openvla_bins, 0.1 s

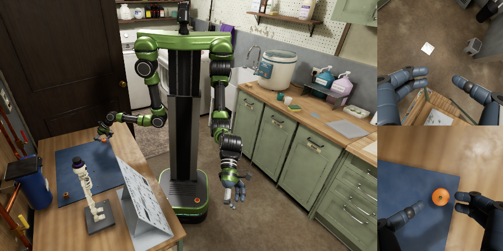R -655 106 1671, -26 64 72, 70 -39 60, 50, tips 0 -34 130, 12 33 131, -12 33 132. L 184 303 818, 26 96 10, -54 23 -81, 40, tips 0 29 129, 12 -28 131, -12 -28 130. Base. Camera 1069, 2 -83 -55

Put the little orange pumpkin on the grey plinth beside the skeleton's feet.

127 131 131 128 128 128 82 128 133 128 128 123 128 128 123 128 128 128 128 128 128 128 81 128 128 128 128 128 128 128 128 128 128 128 128
